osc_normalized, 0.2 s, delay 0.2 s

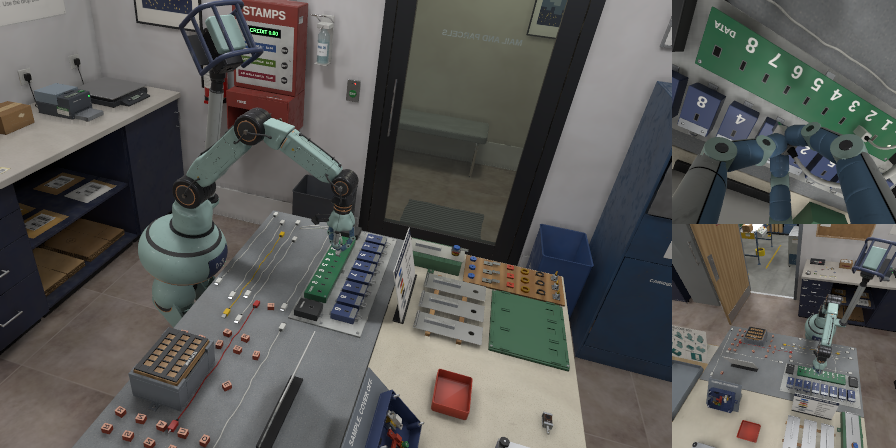R 539 -20 1029, 0 1 -100, 1 100 1, 5, tips 0 -6 142, 12 2 145, -13 3 145. Base. Camera 880 -1430 2023, -21 82 -53, 95 29 8

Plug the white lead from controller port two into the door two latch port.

[0.197, 0.176, -0.056, 0.237, 0.001, 0.019, 0.80, 0.000, 0.000, 0.000, -0.001, 0.001, -0.006, 0.000, 0.000, 0.000, 0.000, 0.000, 0.000]
